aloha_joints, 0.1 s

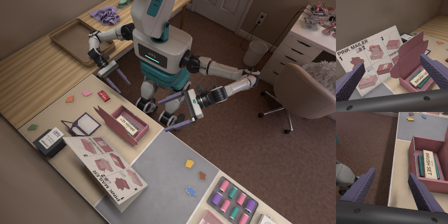R joints 18 62 -15 135 -75 66 -35, 330 -101 136, 8 81 -58, 100 -9 0, 76. L joints 29 103 -4 113 -40 48 -30, 469 287 380, 65 -65 -41, -71 -71 0, 128. Torso joints 291. Base. Camera 812 474 1132, -43 -21 -88, -53 85 6
[0.501, 1.805, -0.069, 1.964, -0.692, 0.831, -0.525, 1.00, 0.316, 1.087, -0.256, 2.357, -1.311, 1.151, -0.618, 0.60, 0.291, 0.000, 0.000, 0.000]

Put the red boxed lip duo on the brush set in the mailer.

[0.500, 1.806, -0.068, 1.964, -0.692, 0.831, -0.525, 1.00, 0.289, 1.102, -0.234, 2.346, -1.294, 1.147, -0.645, 0.60, 0.291, 0.000, 0.000, 0.000]
